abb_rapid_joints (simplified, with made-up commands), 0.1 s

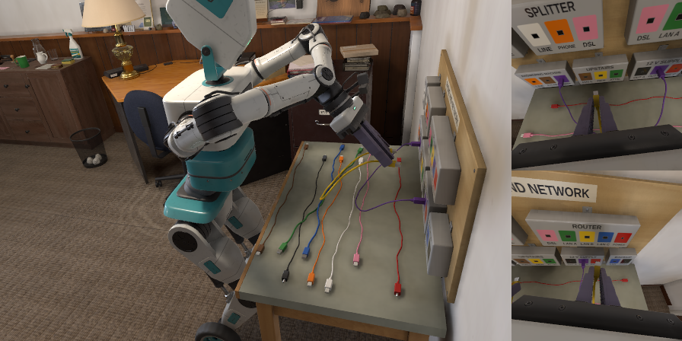R joints 129 39 -113 106 -101 74 -103, 586 -206 266, 66 -12 -74, -18 -98 0, 14. L joints 118 14 -113 100 -110 69 -85, 584 35 168, 67 4 -74, 5 -100 -1, 14. Torso joints 290. Base. Camera 562 -1076 769, -30 80 -52, 95 29 -11
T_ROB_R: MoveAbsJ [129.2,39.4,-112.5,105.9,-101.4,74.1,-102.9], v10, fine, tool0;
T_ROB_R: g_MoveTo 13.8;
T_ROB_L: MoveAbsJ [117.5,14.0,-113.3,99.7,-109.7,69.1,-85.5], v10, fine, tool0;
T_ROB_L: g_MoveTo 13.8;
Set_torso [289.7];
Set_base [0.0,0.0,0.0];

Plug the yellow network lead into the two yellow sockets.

T_ROB_R: MoveAbsJ [128.0,38.9,-110.3,101.3,-98.9,70.3,-112.6], v200, fine, tool0;
T_ROB_R: g_MoveTo 0.0;
T_ROB_L: MoveAbsJ [114.2,12.8,-113.8,93.5,-111.0,64.3,-91.3], v300, fine, tool0;
T_ROB_L: g_MoveTo 0.0;
